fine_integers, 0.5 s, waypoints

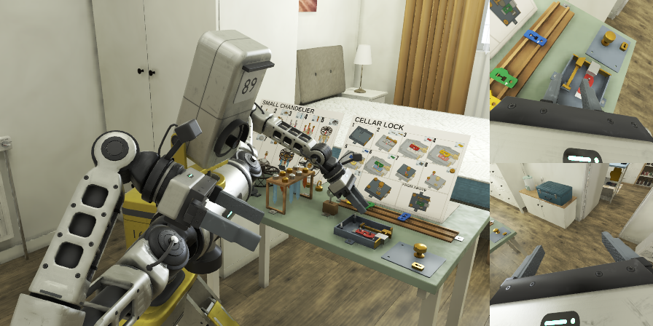R 252 -295 371, 90 13 -42, 24 -95 22, 110. L 370 450 77, 70 -6 -72, -9 -100 0, 35. Base. Camera 409 -784 652, -31 89 -34, 95 33 0
25171,-29478,37124,25505,5041,16677,11000,37029,44988,7667,28798,-1282,11721,3541,0,0,0

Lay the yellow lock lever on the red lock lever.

25182,-29436,37137,25506,5053,16675,11000,35491,53240,9059,30340,8863,10043,3541,1,0,-1
